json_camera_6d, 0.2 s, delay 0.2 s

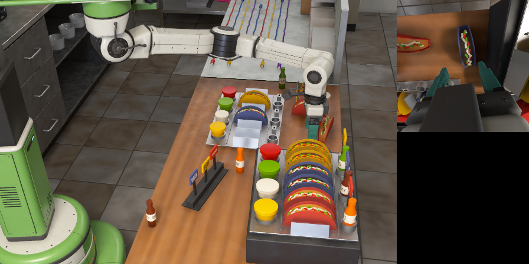R 372 0 1703, 3 82 57, -8 57 -82, 68. Base. Camera 1917, -4 -82 -57
{"arm": {"position": [0.372, 0.000, 1.703], "rotation": [0.997, 0.017, -0.080, -0.075, 0.573, -0.816], "gripper": 0.068}, "base": [0.000, 0.000, 0.000]}

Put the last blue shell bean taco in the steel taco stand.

{"arm": {"position": [0.389, 0.021, 1.697], "rotation": [0.996, 0.009, -0.086, -0.075, 0.574, -0.816], "gripper": 0.068}, "base": [0.000, 0.000, 0.000]}
